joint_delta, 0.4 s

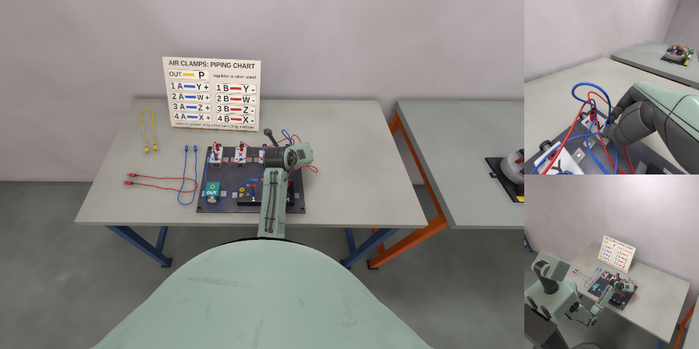R joints 6 11 103 -22 -75 73, 682 -114 81, 46 18 -87, 34 -94 -1, 0, tips 19 44 148, 21 71 150, 8 54 76, -13 52 68. Torso joints 703. Base. Head 0 56. Camera 101 0 811, 56 0 -83, 0 -100 0

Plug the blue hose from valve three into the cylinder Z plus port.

R499499495499503503500t502521492i504479492m500500500r500500500 B500500500
